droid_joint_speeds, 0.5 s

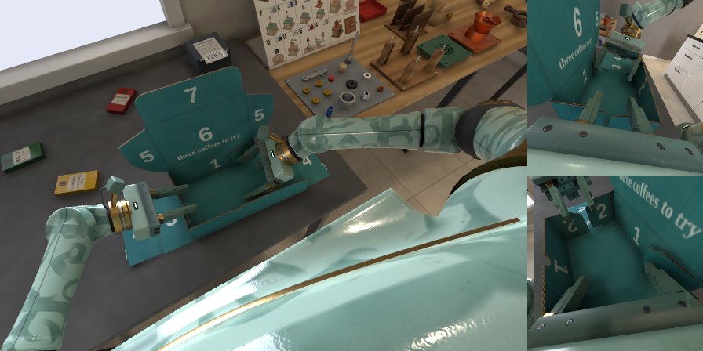R joints 32 53 -65 100 101 -34 -49, 404 -149 35, 24 73 -64, 95 -30 1, 100. L joints 20 18 -32 83 114 -77 -62, 402 3 73, -4 -94 -34, -100 4 0, 44. Torso joints 373. Base. Head -30 61. Camera 109 -32 611, 42 -24 -88, -49 -87 0

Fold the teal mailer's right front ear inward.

[-0.02, 0.36, 0.19, -0.02, 0.76, -0.61, -0.60, 0.49, -0.01, 0.00, 0.00, 0.01, 0.00, 0.00, 0.00, 0.59, 0.000, 0.000, 0.000, 0.000, 0.00, 0.00]
